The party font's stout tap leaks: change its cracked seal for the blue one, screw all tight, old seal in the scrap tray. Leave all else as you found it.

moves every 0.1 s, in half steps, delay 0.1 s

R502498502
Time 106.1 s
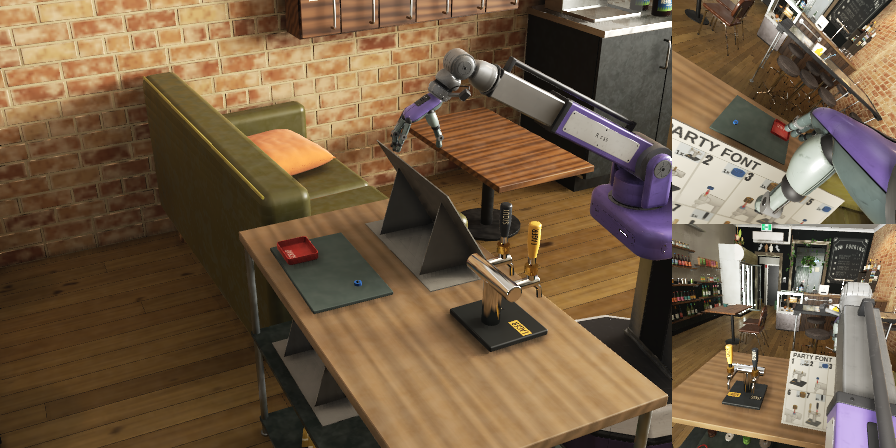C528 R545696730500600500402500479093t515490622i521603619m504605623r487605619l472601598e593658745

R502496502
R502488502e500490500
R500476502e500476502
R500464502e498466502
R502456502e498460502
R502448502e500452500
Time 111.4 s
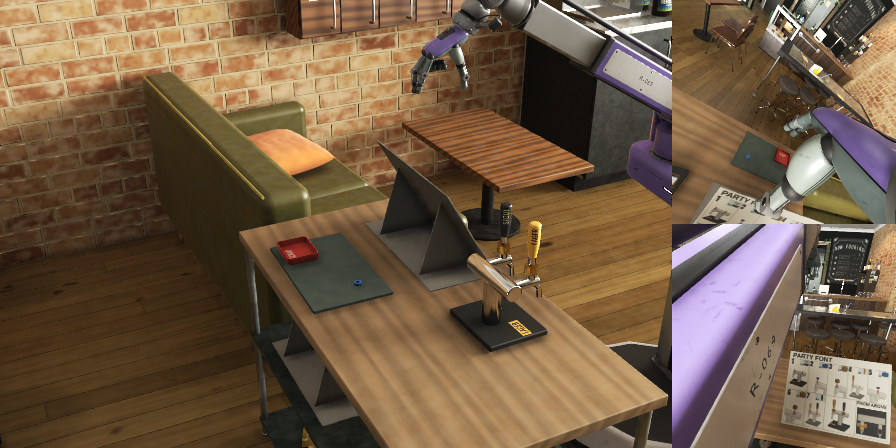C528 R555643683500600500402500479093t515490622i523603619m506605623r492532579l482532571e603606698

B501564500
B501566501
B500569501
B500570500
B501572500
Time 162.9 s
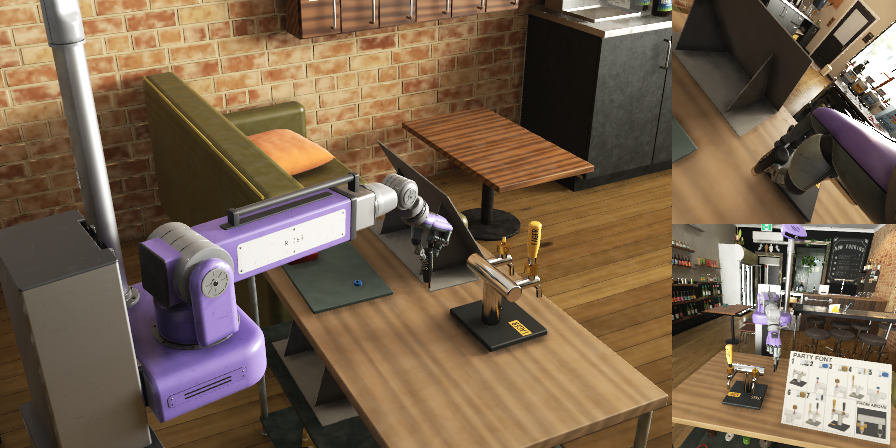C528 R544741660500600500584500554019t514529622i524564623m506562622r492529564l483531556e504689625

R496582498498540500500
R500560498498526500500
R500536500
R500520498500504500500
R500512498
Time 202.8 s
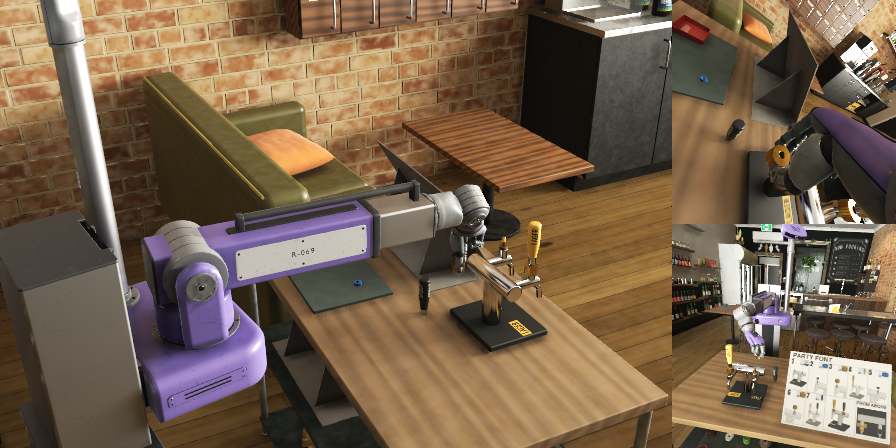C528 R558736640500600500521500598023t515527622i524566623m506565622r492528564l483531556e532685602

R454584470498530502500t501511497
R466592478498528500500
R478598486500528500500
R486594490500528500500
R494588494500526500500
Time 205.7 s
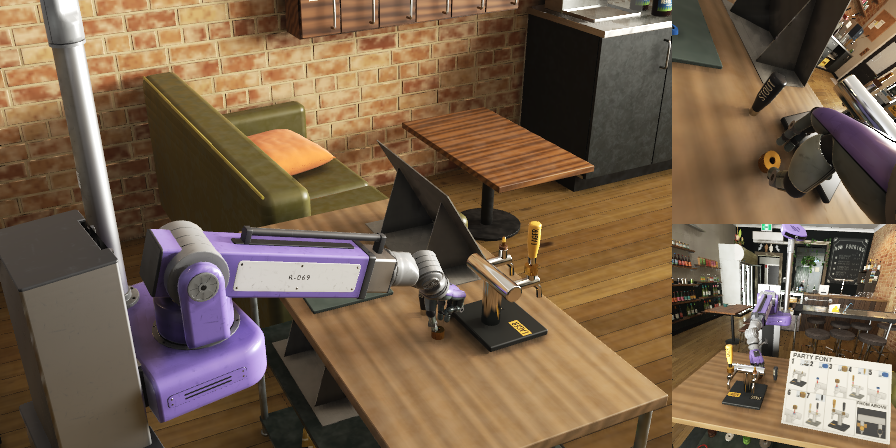C528 R550763635500600499558500581033t515523622i524571623m507571623r492531574l482531565e515704600

R528400516502528500500r500500503l500501505
R540408524502528500500
R550412530500528500500
R558422534500526500500
R566430537500526498500
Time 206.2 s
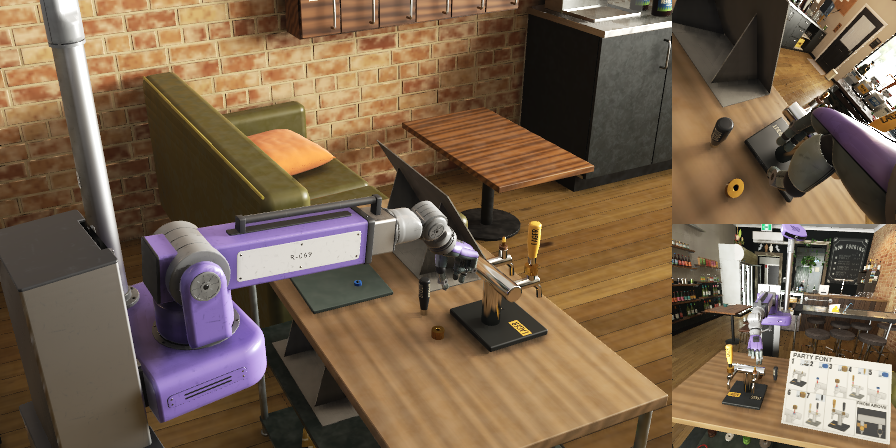C528 R560738641499600500577500564032t515524622i524571623m507571623r492531578l482532570e521685609

R572438541500528498500
R576442545500528498500
R578448545500528498500
R576454543500526500500
R568466539500522500500
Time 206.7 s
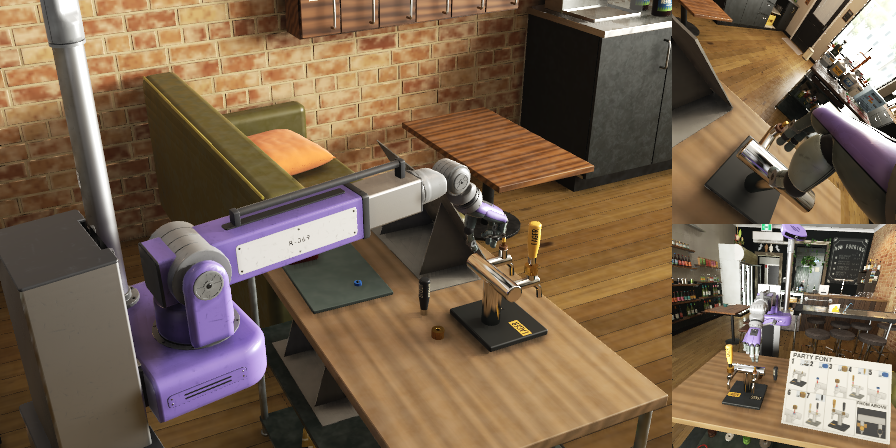C528 R580723653500600500590501543032t515524622i524571623m507571623r492531578l482532570e537673626

R558478534500518498500
R536492522500512498500
R516502508502506498500
R504506500
hold
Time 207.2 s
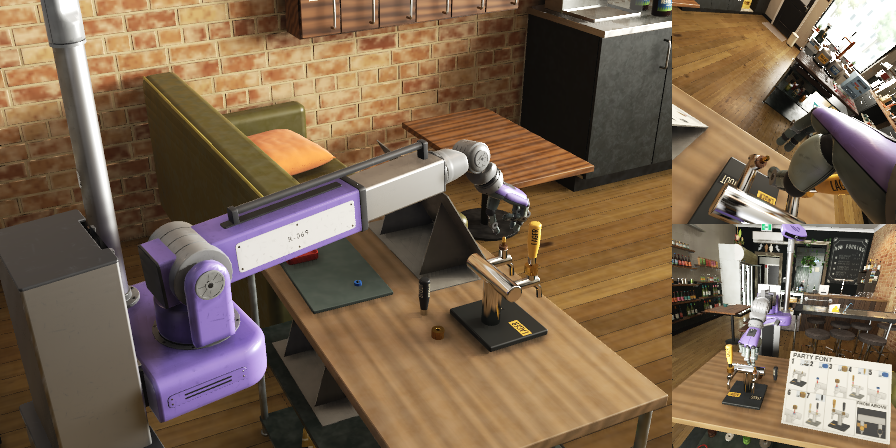C528 R590720660500600500595500532032t515524622i524571623m507571623r492531578l482532570e544671633

hold
hold
R498516502
R496534508
R498544506
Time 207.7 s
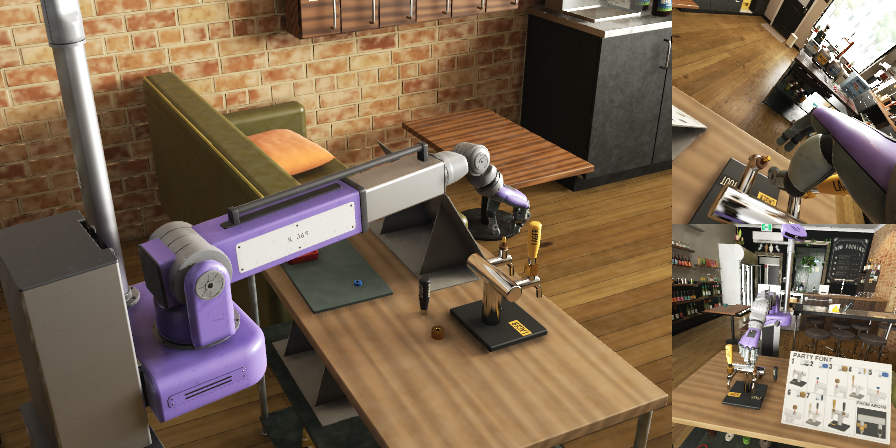C528 R590723660500600500595500532032t515524622i524571623m507571623r492531578l482532570e544675634

R498544502
R498534498
R498522498
R500510498
hold
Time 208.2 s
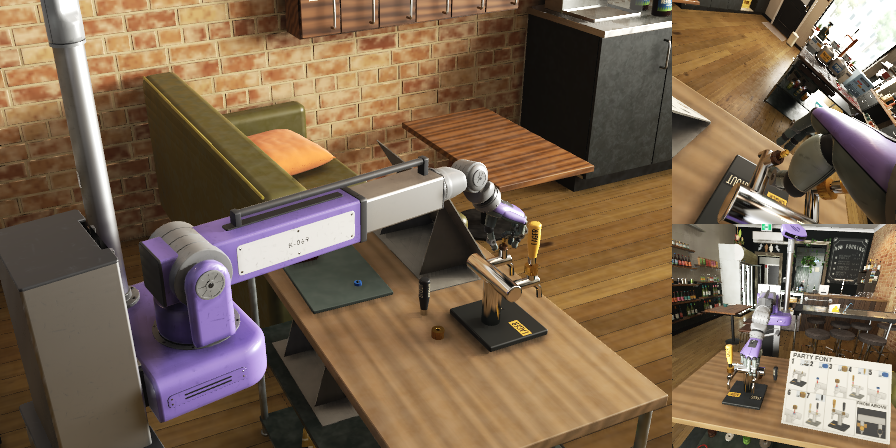C528 R590732661500600500595500532032t515524622i524571623m507571623r492531578l482532570e544682634

hold
Rt500502500i500501500m500499500
Rt500506500i500497500m500495500
Rt500509500i500494500m500492500
Rt500510500i500491500m500490500
Rt500505500i500490500m500495500
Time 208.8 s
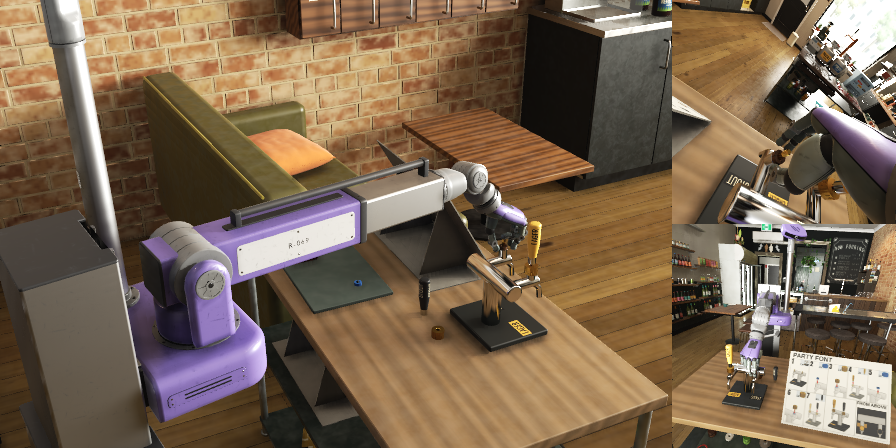C528 R590733661500600500595500532021t515531622i524567623m507565623r492531578l482532570e544682634

Rt500499500i500495500m500495500
Ri500497500
Rt500505498i499501500m500499499
Rt501511497i499499500m499498499r500499497l501500498
Rt501511497r500499496l501499496
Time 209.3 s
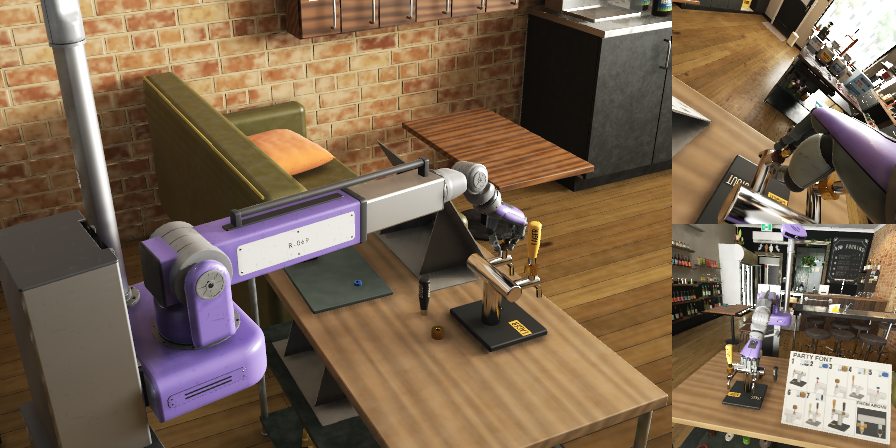C528 R590733661500600500595500532014t515532622i523562623m507561623r492531578l482532570e544682634

Rt501510497i500496499m500496499r500499496l502499496
Rt501510497i500495499r500499496l502499496
Rt501509497i500496499r500499496l501500496
Rr500499496l501499496
Rr500499496l501499496
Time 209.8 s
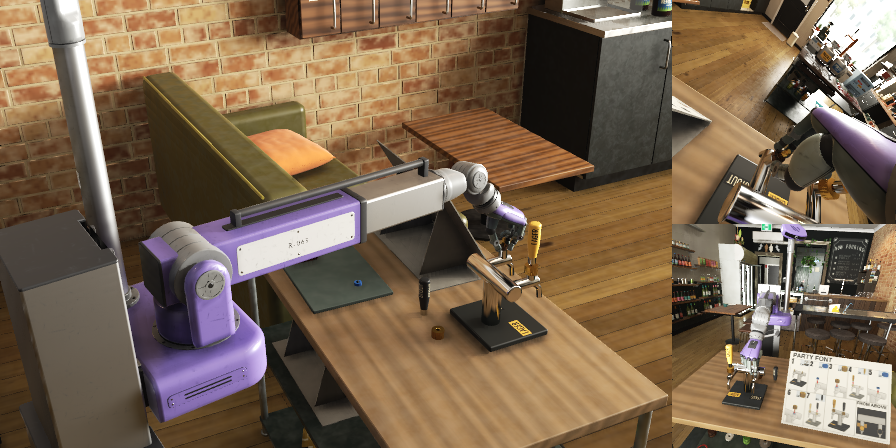C528 R590733661500600500595500532012t515533622i524561623m507560623r492530572l484531563e544682634

Rr500499496
R498494498t500508498i499498500r500499496l500500498
R498490498m500497499r500500496l500501499
R500482498t501507498
R500472498t501506498l500501501
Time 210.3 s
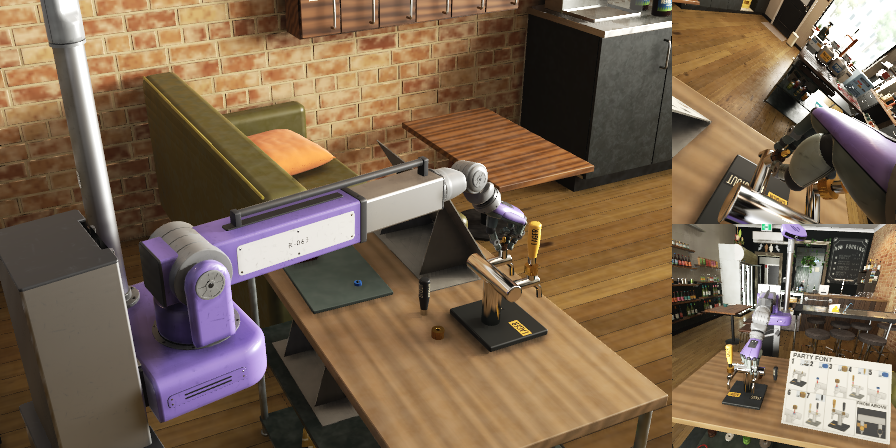C528 R590732661500600500595500532012t514533622i524561623m507560623r492528567l484530559e544680634

R500466498m499498499r499501499l500501502
R500462498
R498454498r500501500l500500502
R498438498500496500500m500498499l500500502
R494422500500494500500
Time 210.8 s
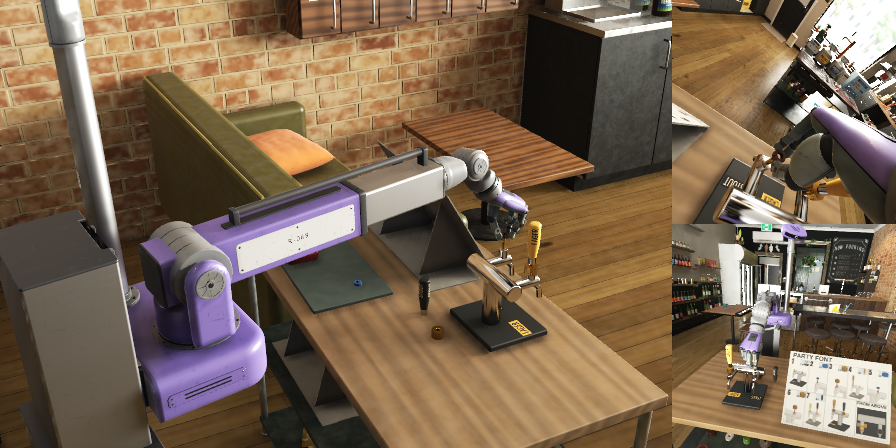C528 R590722661500600500595500532013t515533622i524561623m506560623r492530568l483531560e544671634

R488406504500492500500
R474402514500490500500t501507498m500497499l501500501
R456408524500490500500r499500498l501500500
R436432536500490500500r499500497l501500499
R420458547500490500500i499497500
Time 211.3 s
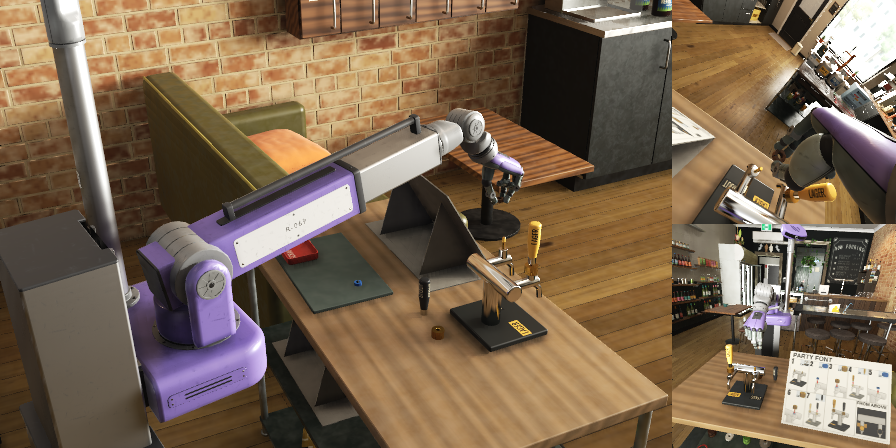C528 R583699665500600500592500540012t515533622i524561623m506560623r492530568l483531560e537652637

R412484553500490500500r500500497
R408504555500490502500
R408516555500490502500
R410522553500490500500
R410524553502490500500
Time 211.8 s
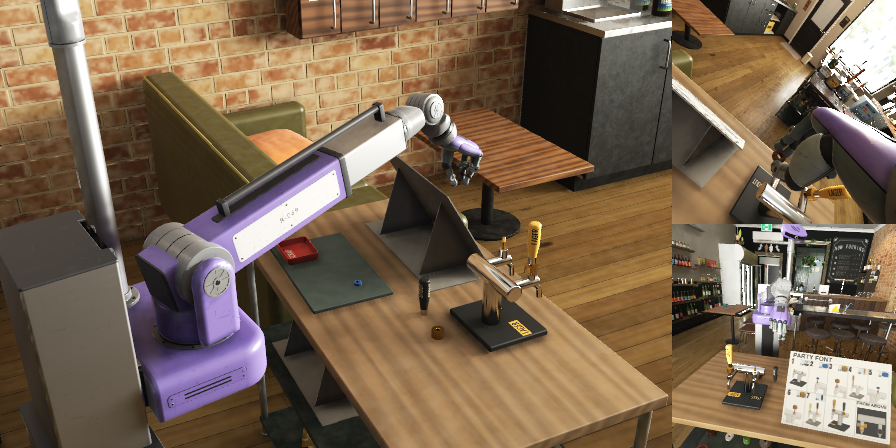C528 R560698680500600499588500548012t515533622i523561623m506560623r492530566l483531559e517653647

R410524553502490502500
R410522553500490502500
R410522553500490502500
R410524553500490502500
R412524551502492500500
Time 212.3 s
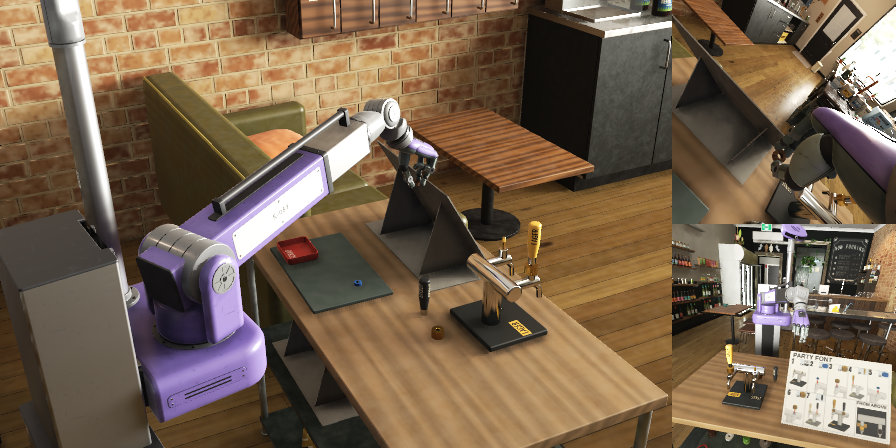C528 R536704695500600500583500556012t515533622i523561623m506560623r492530566l483531559e498659657

R412522551502490500500
R410522553500490502500
R410522555500490502500
R412524553500490500500
R412524553502490502500
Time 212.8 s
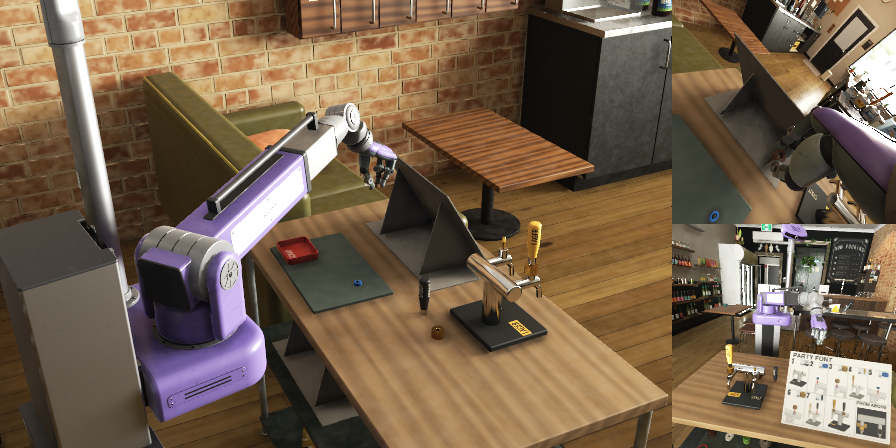C528 R512711709500600499578500562012t515533622i523561623m506560623r492530566l483531559e479665668

R412522553502490502500
R412522551500490500500
R412524551500490500500
R412526553502490502500
R414532551502490502500
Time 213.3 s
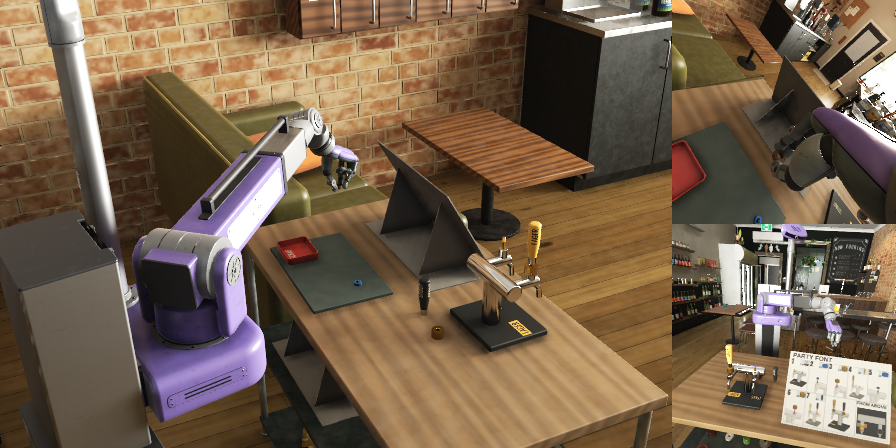C528 R489718724501600499572500569012t515533622i523561623m506560623r492530566l483531559e462670679

R418542549500490502500
R424554547500490500500
R434568539502492500500
R446580530502490502500
R458592522500490502500
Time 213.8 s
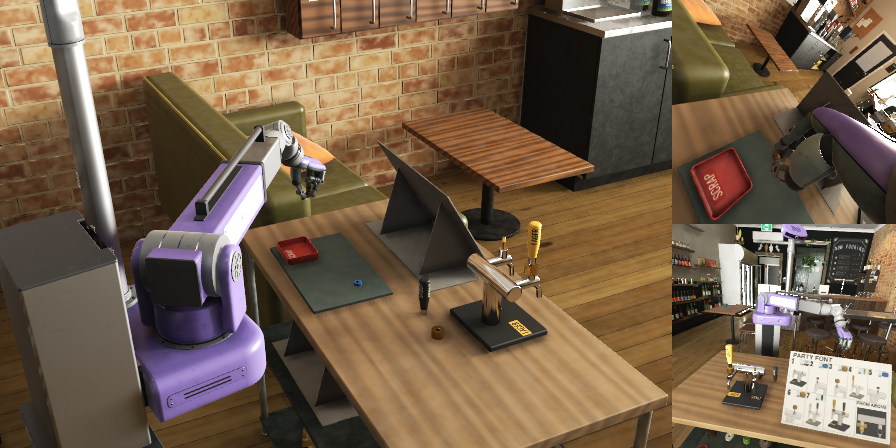C528 R469733736501600500566500575012t515533622i523561623m506560623r492530566l483531559e448684688

R474596514500490500500
R484594508502492500500
R494580502502492502500
R498558498
R502534496500498500500
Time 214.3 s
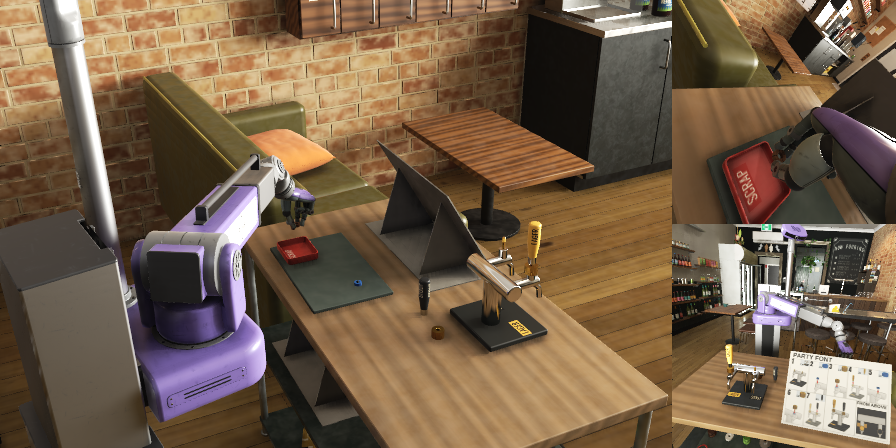C528 R463757739500600500560500580012t515533622i523561623m506560623r492530566l483531559e446703690

R502514498
R500504498
R500498498i500496499m500496498l501500500
hold
hold
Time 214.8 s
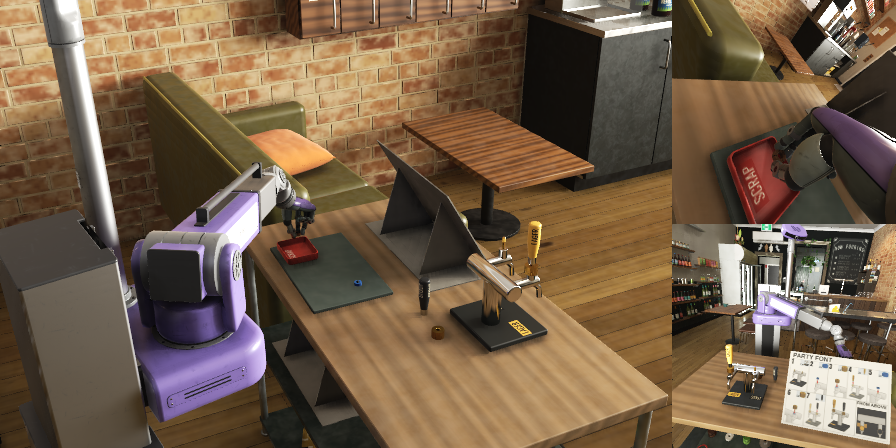C528 R463760739500600500559500580012t515533622i524561623m506560623r492530566l483531559e446705690

R498512482
R496528470
R496538474
R498542486
R500536494
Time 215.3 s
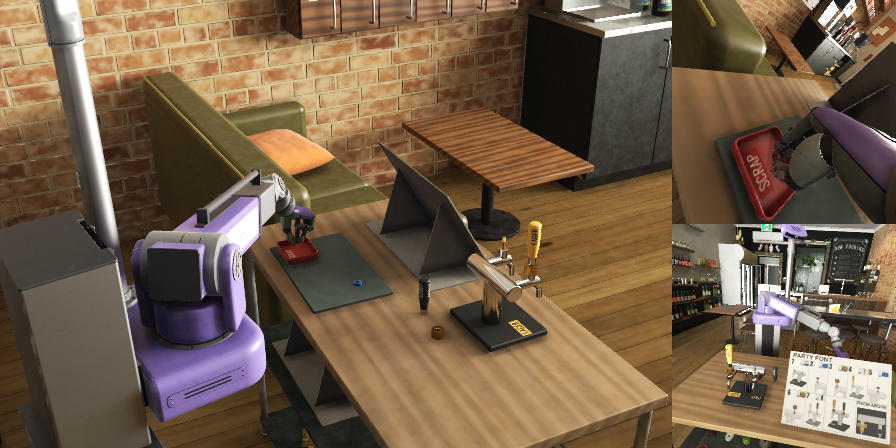C528 R462767735500600500559500580012t515533622i524561622m506560622r492530566l483531559e445711686

R500524496
R500510498
hold
hold
R500498498500498500500t501503499i499498499m500498499r500500499
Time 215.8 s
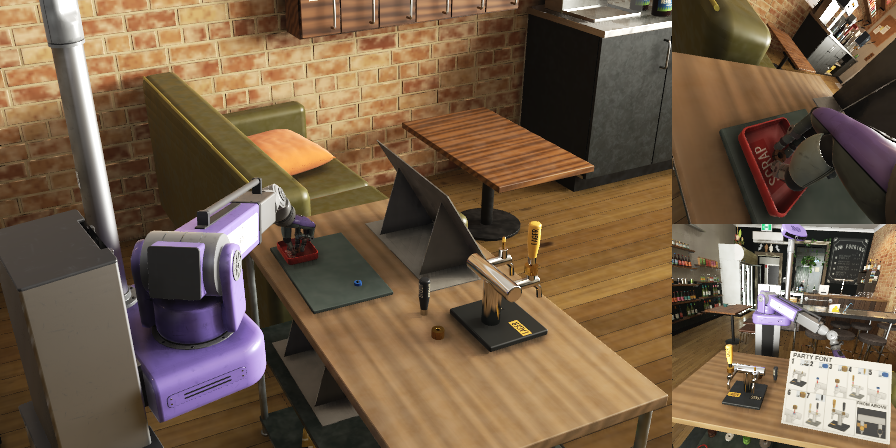C528 R462771735500600500559500580012t514534622i524561622m506560622r492530566l483531559e445714686

Rt501500500i500501500m500499500r500500499l500500499
Rt500499500m500501500r499500500l499500500
R500498500500498500500t500499500r499500500l500500501
R500494498500500500500t500499500i500501500m500501500r500500501l501500501
R500486498t500498500m500501500r501500500l501500500
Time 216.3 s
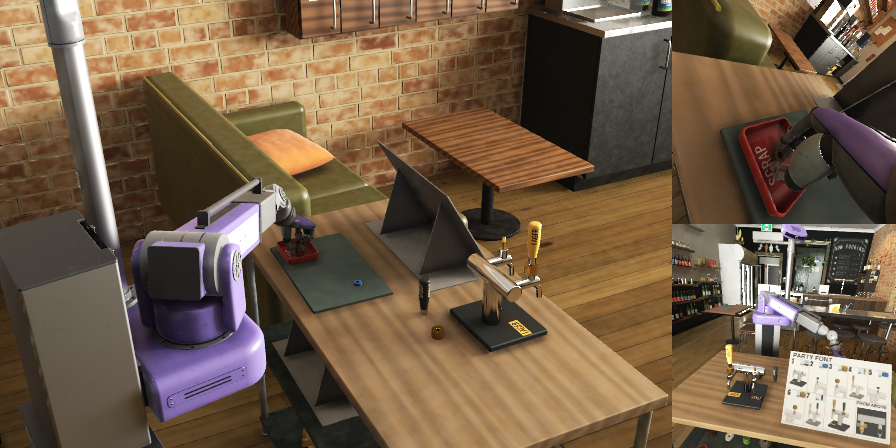C528 R462771735500600500558500581015t515532622i524563623m506561623r492529566l482531558e446714686

R500472498t500495500i500505500m500506500l501500501
R500460498i500505500r500500504l500500504
R502454498r499499506
R502454498502498500500m500502500r499499506l500501508
R500470498r499500505
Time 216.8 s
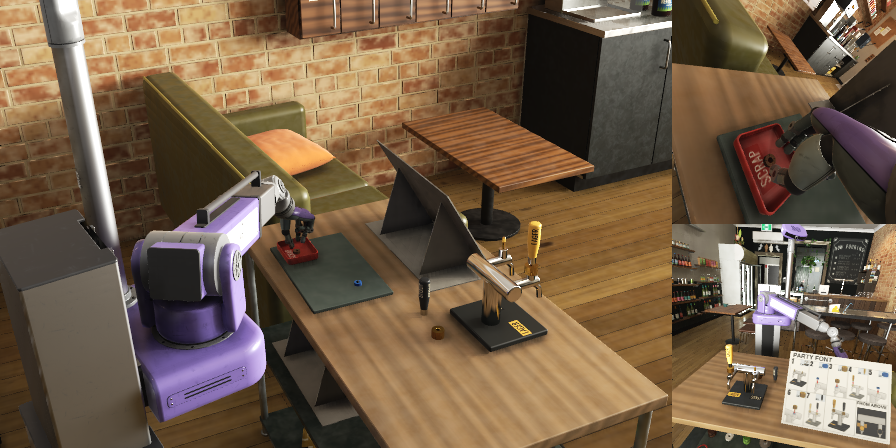C528 R462763735500600500559500581025t514527622i524568623m506567623r492529571l482531562e446706685

R500488498r500501503l500501503
Rr500501502l500501502
Rr500501502l500501502
Rr500501502l500501502
Rt501499500i500502501
Rt500491502i498511501m499493497l500500501
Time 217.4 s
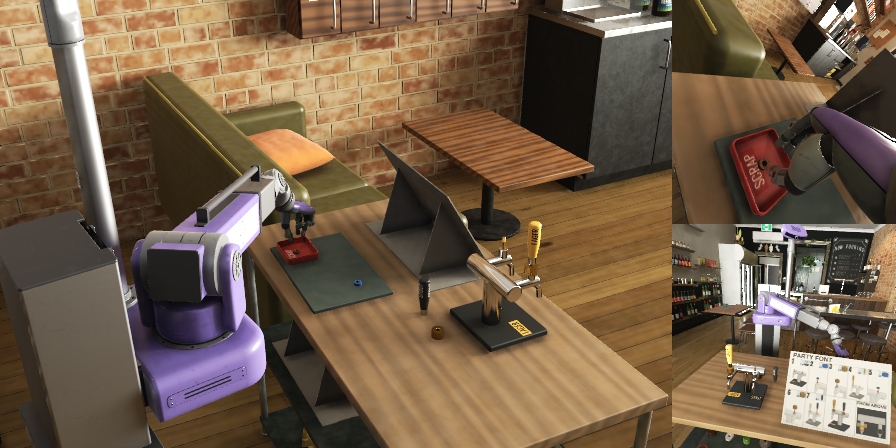C528 R462760735500600500558500581027t515527622i524569623m506568623r492530577l482532568e446705685

Rt500479502i496523499m499482488l500500501
Rt500469500i494529496m500475477r500501500l500500501
Rt500472498i494524495m501478471l500500501
Rm501489481l500500501
Rm501494490l500500501
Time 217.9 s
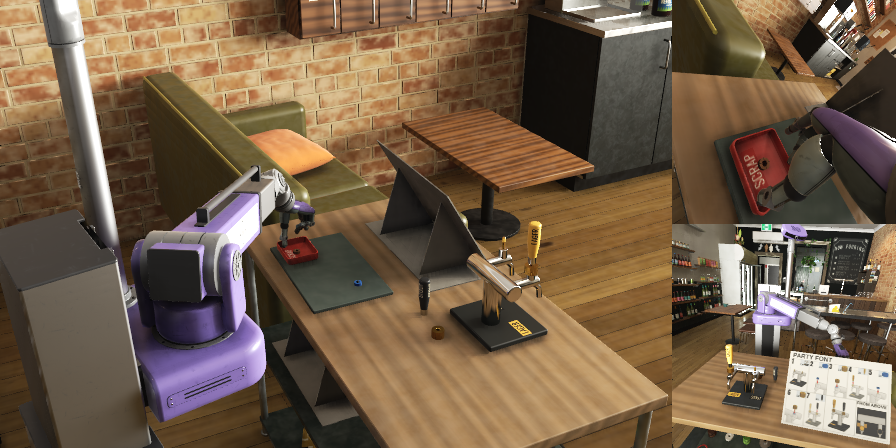C528 R462760735500600500558500581064t515492623i517602619m506539593r492531578l482532570e446705685

Rm500497494
Ri499500500
R510498488t500503500i499497501
R530498468500502500500t500507500i499494502m500500499
R550500446t501510500i500491503
